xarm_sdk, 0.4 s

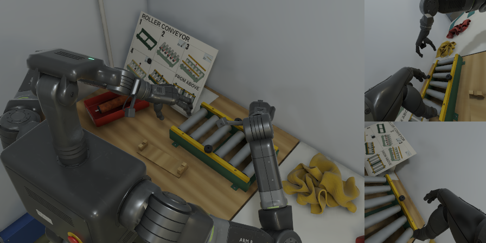R 525 -233 206, 34 0 -94, 88 35 32, 80, tips 15 -1 124, 24 94 126, 6 94 126, -10 40 66, -21 39 59. L 418 9 208, 30 -16 -94, -53 79 -31, 80, tips 15 1 125, 24 -94 126, 6 -94 126, -10 -41 66, -22 -39 60. Base. Camera -247 -435 1026, 58 36 -73, 54 -84 1
right.set_servo_cartesian([525.0, -233.1, 206.0, 161.3, 6.9, 109.2])
right.set_gripper_position(710)
right.move_thumb(15.0, -0.9, 124.3)
right.move_index(23.7, 94.5, 125.7)
right.move_middle(6.5, 94.0, 125.6)
right.move_ring(-9.5, 40.5, 66.2)
right.move_little(-21.3, 39.4, 59.4)
left.set_servo_cartesian([417.8, 8.8, 207.9, -161.9, 8.6, -143.2])
left.set_gripper_position(705)
left.move_thumb(15.0, 0.6, 124.7)
left.move_index(24.0, -94.1, 125.8)
left.move_middle(6.5, -94.1, 125.7)
left.move_ring(-9.8, -40.5, 66.2)
left.move_little(-21.6, -39.0, 59.5)
base.move(0.0, 0.0, 0.0)

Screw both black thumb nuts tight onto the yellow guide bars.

finish()
